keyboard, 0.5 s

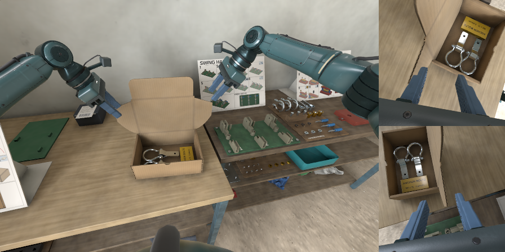R 91 273 529, -52 85 8, -11 -15 98, 44. L -251 297 453, 40 89 21, 35 7 -93, 47. Base. Camera 538, 0 63 77, 100 0 0

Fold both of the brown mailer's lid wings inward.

L> a31 r22 w32 i5 e13 l2 x3
